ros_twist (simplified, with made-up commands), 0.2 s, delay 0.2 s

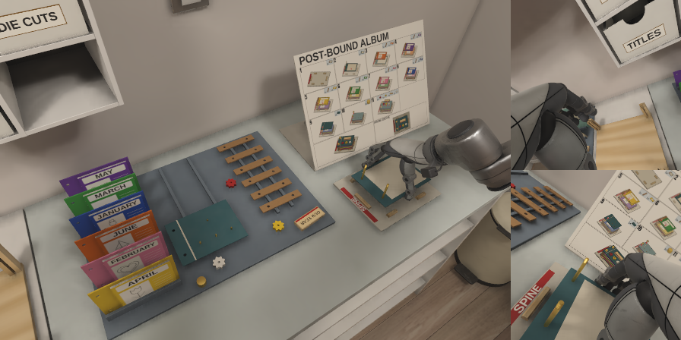R 354 -527 823, 6 4 -100, 93 -38 4, 104, tips 8 -16 130, 25 113 135, 7 113 135, -11 112 132. L 673 250 1166, 0 0 -100, -100 0 0, 104, tips 9 10 133, 25 -112 135, 7 -113 135, -11 -113 131. Base. Camera 280 118 1473, 40 -54 -74, -81 -59 0

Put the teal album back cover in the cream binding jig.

right_twist: {linear: {x: 0.000, y: 0.003, z: -0.033}, angular: {x: 0.01, y: -0.02, z: 0.00}}
right_gripper: {position: 0.097}
right_thumb: {thumb_x: 0.000, thumb_y: 0.000, thumb_z: 0.000}
right_index: {index_x: 0.000, index_y: 0.000, index_z: 0.000}
right_middle: {middle_x: 0.000, middle_y: 0.000, middle_z: 0.000}
right_ring: {ring_x: -0.005, ring_y: -0.005, ring_z: 0.000}
left_twist: {linear: {x: 0.000, y: 0.000, z: 0.000}, angular: {x: 0.00, y: 0.00, z: 0.00}}
left_gripper: {position: 0.104}
left_thumb: {thumb_x: 0.000, thumb_y: 0.000, thumb_z: 0.000}
left_index: {index_x: 0.000, index_y: 0.000, index_z: 0.000}
left_middle: {middle_x: 0.000, middle_y: 0.000, middle_z: 0.000}
left_ring: {ring_x: 0.000, ring_y: 0.000, ring_z: 0.000}
cmd_vel: {linear: {x: 0.000, y: 0.000}, angular: {z: 0.00}}
